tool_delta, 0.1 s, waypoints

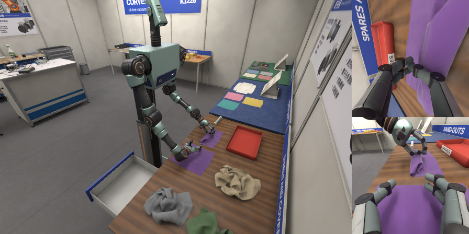R 144 865 929, 51 31 80, 84 0 -54, 60, tips 0 -39 146, 12 37 146, -12 37 146. L 307 873 1069, 64 65 -41, -54 76 35, 0, tips 0 2 144, 12 -2 147, -12 -3 146. Base. Camera 1716, -1 55 84, 100 2 0

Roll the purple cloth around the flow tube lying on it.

R500500500500499500501t500500500i500501500m500500500 L499494511499500500501t500491496i500510495m500508497 B500500500
